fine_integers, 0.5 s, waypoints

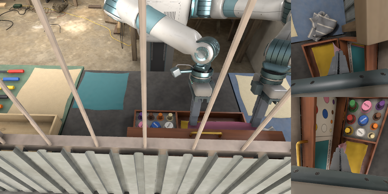R 745 109 174, 34 -1 -94, -94 0 -34, 2. L 745 328 172, 33 -1 -94, 94 0 33, 2. Base. Camera 1144 -45 784, -64 -3 -77, -3 100 -1
74544,10853,17422,-20310,20418,-3697,231,74516,32834,17240,20406,20297,3428,219,0,0,0

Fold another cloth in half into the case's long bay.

76235,10846,14905,-20260,20407,-3612,0,76157,32798,14760,20311,20358,3598,0,-1,-8,0
